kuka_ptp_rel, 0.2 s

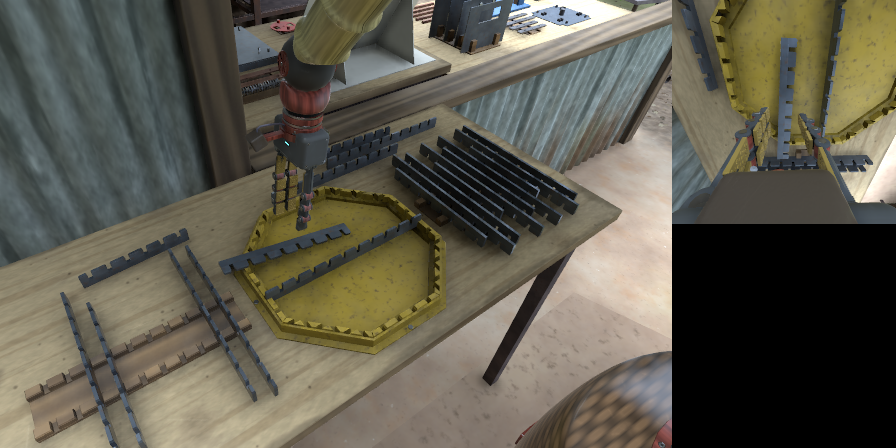R joints -6 39 30 70 11 41 81, 698 106 107, -1 13 -99, -99 -11 -1, 46. Torso joints 381. Base. Camera 141 358 662, 61 -38 -69, -50 -86 3

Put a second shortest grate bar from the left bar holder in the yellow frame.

PTP_REL {A1 -0.28, A2 -0.62, A3 0.22, A4 0.78, A5 0.07, A6 -0.90, A7 3.76}
